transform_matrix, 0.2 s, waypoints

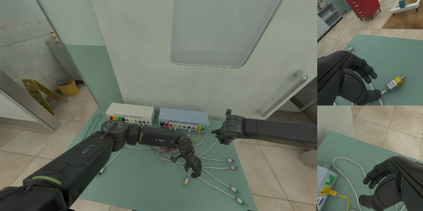R 433 -311 172, 48 35 -80, -22 -84 -50, 19, tips 13 23 104, 20 55 106, 5 55 105, -8 34 55, -18 33 50. L 272 -161 67, -12 10 -99, 59 81 1, 19, tips 12 -23 104, 20 -55 106, 5 -55 105, -8 -34 55, -18 -33 50. Base. Camera 135 -2 694, 70 1 -71, 1 -100 0
right matrix: 0.847 -0.220 0.484 0.433 -0.419 -0.837 0.352 -0.311 0.328 -0.501 -0.801 0.172; gripper: 0.019; thumb: 0.013 0.023 0.104; index: 0.020 0.055 0.106; middle: 0.005 0.055 0.105; ring: -0.008 0.034 0.055; little: -0.018 0.033 0.050
left matrix: -0.801 0.585 -0.123 0.272 0.577 0.811 0.098 -0.161 0.157 0.008 -0.988 0.067; gripper: 0.019; thumb: 0.012 -0.023 0.104; index: 0.020 -0.055 0.106; middle: 0.005 -0.055 0.105; ring: -0.008 -0.034 0.055; little: -0.018 -0.033 0.050
base: 0.000 0.000 0.000

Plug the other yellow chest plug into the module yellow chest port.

right matrix: 0.847 -0.220 0.485 0.433 -0.419 -0.837 0.351 -0.311 0.328 -0.501 -0.801 0.172; thumb: 0.012 0.023 0.104; middle: 0.006 0.056 0.105; little: -0.018 0.033 0.049
left matrix: -0.810 0.572 -0.128 0.267 0.565 0.820 0.092 -0.161 0.158 0.002 -0.988 0.054; thumb: 0.011 -0.023 0.104; index: 0.020 -0.055 0.105; little: -0.017 -0.033 0.050
